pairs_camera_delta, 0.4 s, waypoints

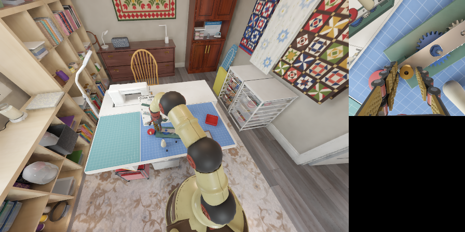R -150 117 1089, 0 64 77, 81 45 -37, 35. Camera 988, 0 -64 -77

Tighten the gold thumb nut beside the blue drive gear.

position x=+0 y=-1 z=+0 rotation rx=+0.1 ry=-36.4 rz=-44.0
